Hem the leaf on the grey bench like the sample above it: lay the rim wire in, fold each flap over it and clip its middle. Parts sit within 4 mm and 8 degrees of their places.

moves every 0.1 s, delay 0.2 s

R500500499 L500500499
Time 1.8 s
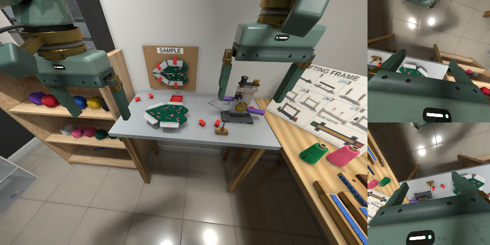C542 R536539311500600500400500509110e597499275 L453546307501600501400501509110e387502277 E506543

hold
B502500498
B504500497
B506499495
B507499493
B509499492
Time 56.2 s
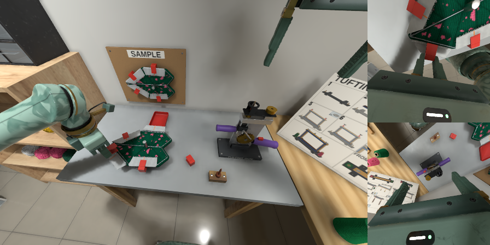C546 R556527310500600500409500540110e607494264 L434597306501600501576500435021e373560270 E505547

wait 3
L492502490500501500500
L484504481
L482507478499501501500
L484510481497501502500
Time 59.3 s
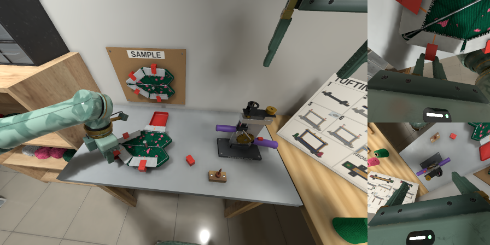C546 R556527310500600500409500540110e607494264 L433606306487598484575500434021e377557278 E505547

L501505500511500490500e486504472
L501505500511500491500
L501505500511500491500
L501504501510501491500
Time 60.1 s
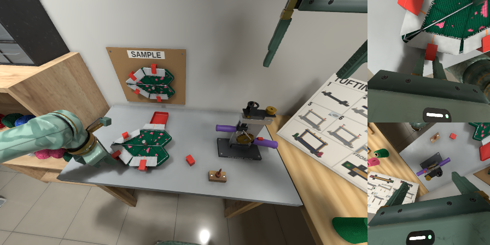C546 R556527310500600500409500540110e607494264 L434609307514598516575500434021e366556257 E505547

L502501503
L502501502
hold
L501501501
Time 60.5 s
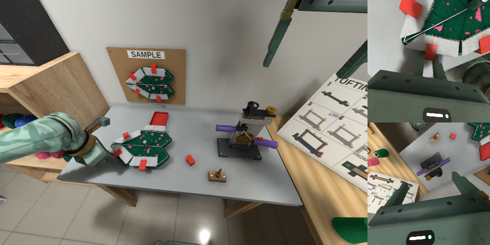C546 R556527310500600500409500540110e607494264 L435609308517597519575500434021e366555256 E505547

hold
hold
hold
L500501499500500501517
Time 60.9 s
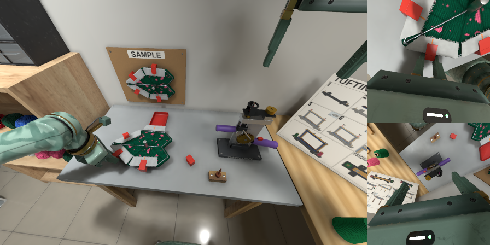C546 R556527310500600500409500540110e607494264 L435609308517597519575500434021e366556257 E505547

hold
hold
hold
L500499500
hold
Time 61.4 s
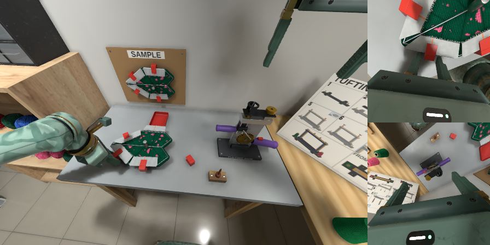C546 R556527310500600500409500540110e607494264 L435610308516597519575501434038e366556257 E505547

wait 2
L499495498
L498489497
L498483497
L499479499499499500500
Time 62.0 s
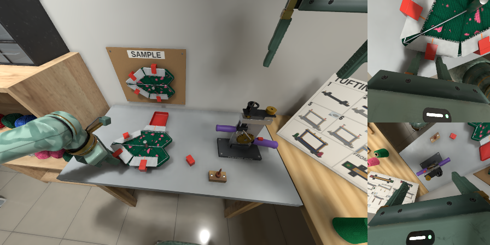C546 R556527310500600500409500540110e607494264 L435608308516597519575501434038e366556257 E505547

L503475506499495500500
L508474514499490501500
L513475519498487502500
L517477520498486502500
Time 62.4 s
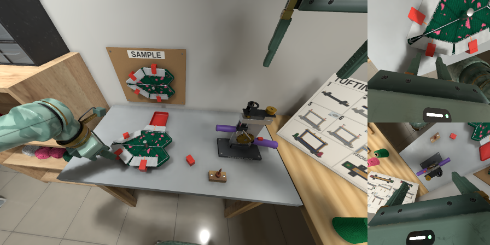C546 R556527310501600500409500540110e607494264 L435599309515597519578500438038e366554258 E505547

L522479519498486501500
L527482518498485501500
L533487516498484501500
L538492514498483501500
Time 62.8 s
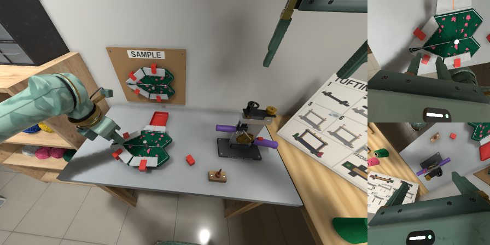C546 R556527310501600500409500540110e607494264 L444589317509598518589500455038e375557274 E505547

L544498512497482501500
L549503509497480501500
L554509504497479500500
L556514500496478500500
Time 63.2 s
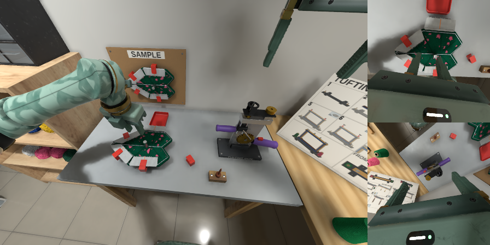C546 R556527310501600500409501540110e607494264 L461587323503599514598500479038e390554292 E505547

L556519495496477499500
L555522490497477498500
L553525484497477498500e548511512
L551526479496477498500e546514508
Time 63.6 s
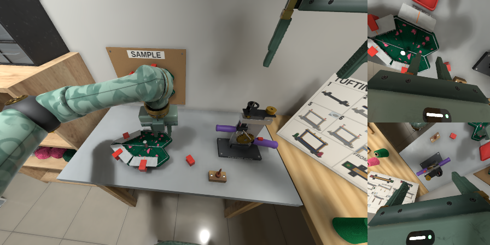C546 R556527310501600500409500540110e607494264 L484594323498600508599501511038e412551305 E505547

L545525473496478497500e539514504
L537522470497480497500
L525516473498485497500
L514509481498491498500
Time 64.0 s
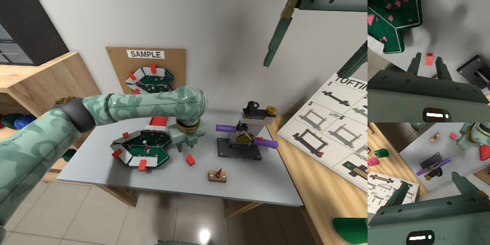C546 R556527310500600500409500540110e607494264 L504604313498600502590501543038e431555309 E505547

L506503490499496498500
hold
L500500499
hold
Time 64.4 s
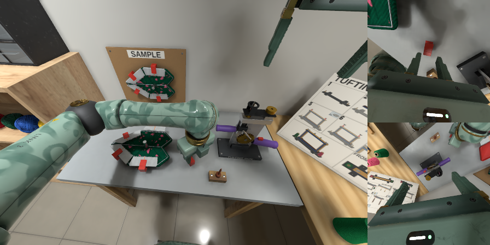C546 R556527310500600500409500540110e607494264 L510608306500600501585500553038e437557309 E505547

hold
hold
L499505497500499500500
L499511496
L499517496499499500500
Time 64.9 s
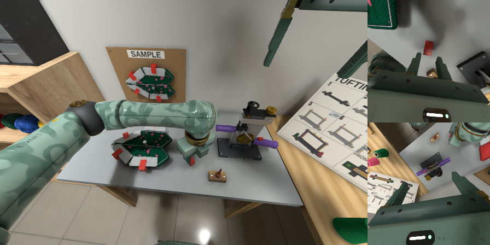C546 R556527310500600500409500540110e607494264 L510608306500600500585499553038e437558309 E505547

L499520497
L499518497
L500513498
L500507499
